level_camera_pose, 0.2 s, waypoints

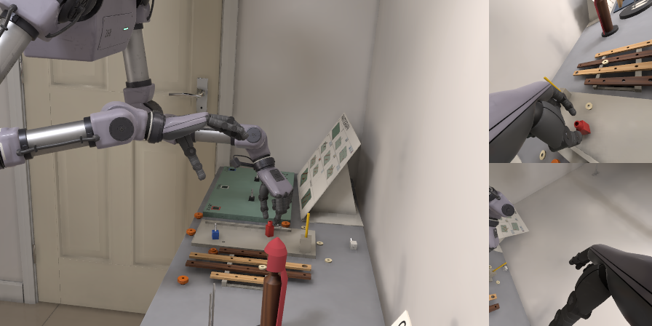R -31 344 1094, 71 71 0, 64 -64 42, 96, tips 15 -12 123, 26 105 124, 5 106 125, -16 106 122, -40 102 103. L 114 623 1419, 0 100 0, -67 -1 74, 16, tips 15 -25 125, 22 -69 126, 5 -44 74, -11 -40 66, -27 -38 59. Base. Camera 690, 2 31 95, 100 -6 0
R492586523571571500564436542096t500500500i500500500m500500500r500500500l500500500 L528656605500600500433499574016t500500500i500500500m500500500r500500500l500500500 B500500500

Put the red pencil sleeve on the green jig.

R492586524 L528662605500600501433499574016t500501500m500500499
